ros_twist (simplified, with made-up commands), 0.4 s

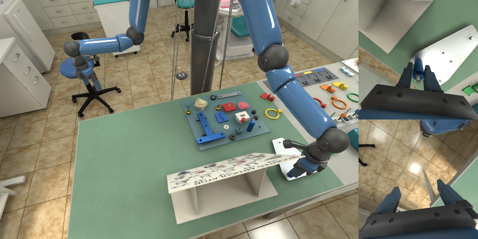R 492 -397 111, 0 0 -100, 0 100 0, 94. L 406 686 71, 0 0 -100, -99 16 0, 31. Base. Camera 870 462 761, -51 -36 -79, -53 85 -4

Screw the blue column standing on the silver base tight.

right_twist: {linear: {x: 0.000, y: 0.000, z: 0.000}, angular: {x: 0.00, y: 0.00, z: 0.00}}
right_gripper: {position: 0.094}
left_twist: {linear: {x: 0.000, y: -0.001, z: -0.001}, angular: {x: 0.00, y: 0.00, z: 0.12}}
left_gripper: {position: 0.020}
cmd_vel: {linear: {x: 0.000, y: 0.000}, angular: {z: 0.000}}
